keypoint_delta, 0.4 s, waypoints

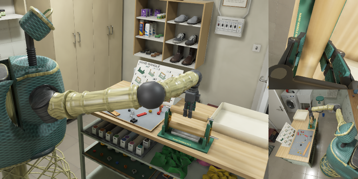R 359 726 1285, 0 100 -1, 50 1 87, 43. Base. Camera 908, 2 41 91, 100 -4 0

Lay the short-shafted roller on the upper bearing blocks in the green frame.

R501550499504500508496500494 B500500499
